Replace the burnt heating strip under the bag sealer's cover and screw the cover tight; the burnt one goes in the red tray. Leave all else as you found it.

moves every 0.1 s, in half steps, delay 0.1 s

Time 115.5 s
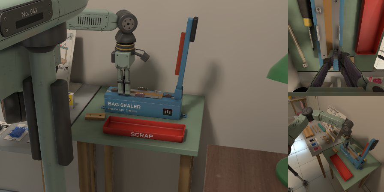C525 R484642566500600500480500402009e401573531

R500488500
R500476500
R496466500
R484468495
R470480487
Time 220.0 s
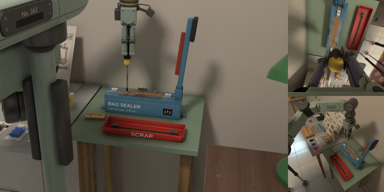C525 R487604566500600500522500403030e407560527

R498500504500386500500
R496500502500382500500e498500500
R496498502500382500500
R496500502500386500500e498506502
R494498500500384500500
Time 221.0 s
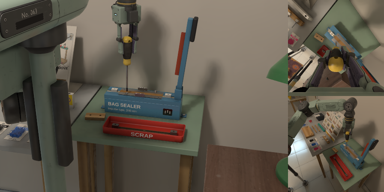C525 R485604566500600500569500573030e405560527

R498500498500432500500
hold
R502500500500496500500
hold
hold
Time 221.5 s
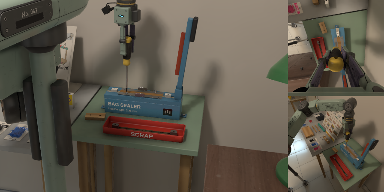C525 R485604566500600500534500594030e405560527

R498500498
R498502498
R500510498
R500516500500508500500
R500512502500548500500
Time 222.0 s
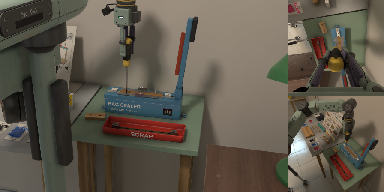C525 R484606566500600500536500593031e404560527

R502506504498590500500
R504506504498610502500
R504506504498616502500
R502506502500616500500e505538516
R502506502498616500500
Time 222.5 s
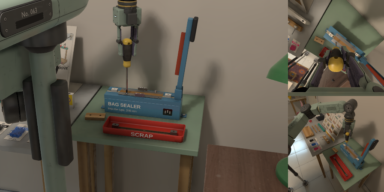C525 R485606566500600500597500524030e406568530

R504506500498618500500e502510504
R504506500500616500500
R504506498500616500500
R504506498498616502500e502494498
R504506498498618502500
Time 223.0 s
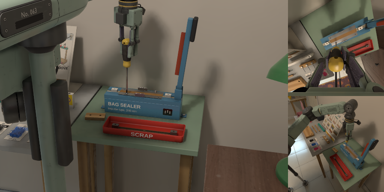C525 R486606566500600500567500425030e407569531

R502506496500618500500
R500506496500616500500e496498498
R500506496498616500500
R500506496500614500500e498508502
R498506496500614502500e496496498
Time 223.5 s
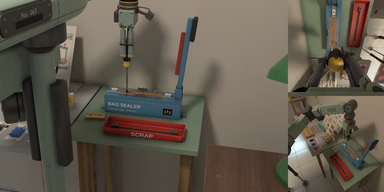C525 R487606565500600501465501406030e407570531

R498506498498618500500
R496506498498618500500e496508502
R496506498500618500500e494496498
R496506498500618500500
R496506500500618500500e494500498
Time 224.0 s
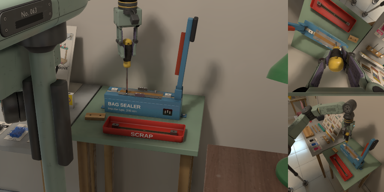C525 R486606564500600501401501487030e405570531

R496504502498610500500e496494496
R498496502500566500500
R500488500500516500500
R502486500500458500500
R504494498500410500500
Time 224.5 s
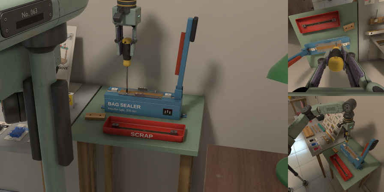C525 R485604564501600500403501525030e405568530

R504498500500386500500
R504498502500386500500e502482494
R502500502500384500500
R504500502500384500500
R502500504500386500500
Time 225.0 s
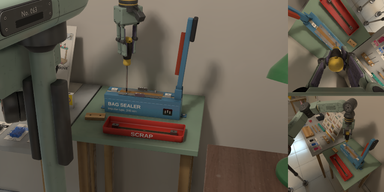C525 R486604565500600500431500427030e406561528

R502498504502384498500e504494498
R500500504502386500500
R500500504500382500500e502504502
R500498504500384500500
R498500504500388498500e500500500
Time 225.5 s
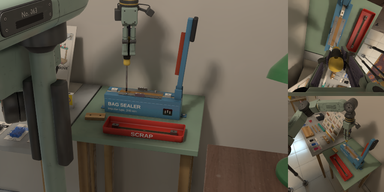C525 R487604566499600500532500405030e407559527

R496498504500384500500e498502500
R496500504500382500500e498508504
R496500502500384500500e498502500
R496500500500384500500e496496496
R496498500500386500500e496500498
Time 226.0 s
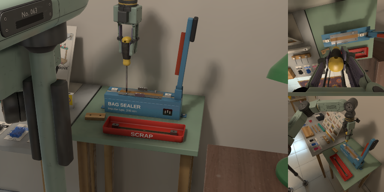C525 R485604567500600500599500484030e406560527

R496498500500384500500
R496500498500384500500e494496496
R496500496500384500500e494512504
R496502496500386500500
R496500498500390500500e496504502
